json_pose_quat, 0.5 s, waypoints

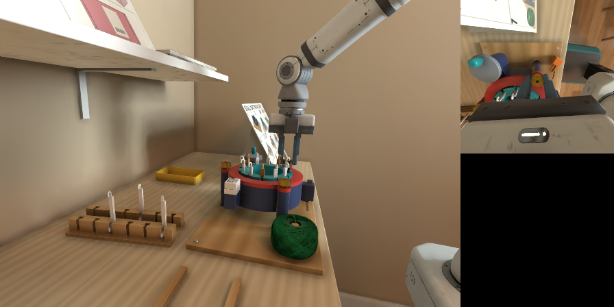R 449 -163 906, -1 0 -100, -98 -21 1, 24. Base. Camera 362 482 1060, 36 -91 -22, -93 -37 3
{"arm": {"position": [0.449, -0.163, 0.906], "rotation": [0.001, 0.778, -0.629, -0.003], "gripper": 0.024}, "base": [0.000, 0.000, 0.000]}

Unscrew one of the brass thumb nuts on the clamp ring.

{"arm": {"rotation": [-0.001, 0.908, -0.418, -0.003], "gripper": 0.039}}
